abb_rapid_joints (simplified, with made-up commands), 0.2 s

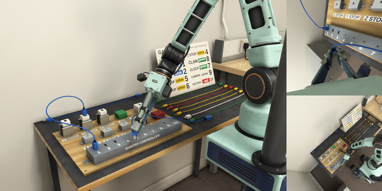R joints 14 19 33 137 57 39 -64, 300 273 114, -15 65 -74, 47 -61 -63, 16. Torso joints 308. Base. Camera -309 676 514, 76 -53 -37, -58 -82 -1
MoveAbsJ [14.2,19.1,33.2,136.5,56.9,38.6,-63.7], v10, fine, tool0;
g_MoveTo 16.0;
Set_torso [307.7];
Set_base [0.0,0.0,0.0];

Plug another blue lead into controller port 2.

MoveAbsJ [9.3,20.0,38.5,134.2,58.1,31.5,-73.2], v300, fine, tool0;
g_MoveTo 0.0;
Set_base [0.0,-0.2,0.0];
